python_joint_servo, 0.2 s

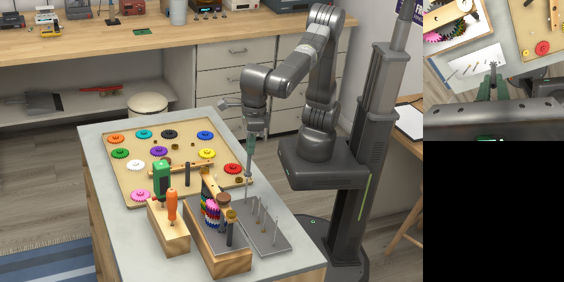R joints -55 29 63 1 89 56, 387 390 236, 0 -1 -100, -2 -100 1, 11. Torso joints 393. Base. Camera 676 1633 1084, -12 -83 -55, -99 12 3
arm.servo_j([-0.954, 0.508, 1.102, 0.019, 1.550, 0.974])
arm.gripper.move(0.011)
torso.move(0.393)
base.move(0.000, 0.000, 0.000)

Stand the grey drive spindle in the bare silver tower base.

arm.servo_j([-0.995, 0.532, 1.066, 0.024, 1.557, 1.015])
arm.gripper.move(0.000)
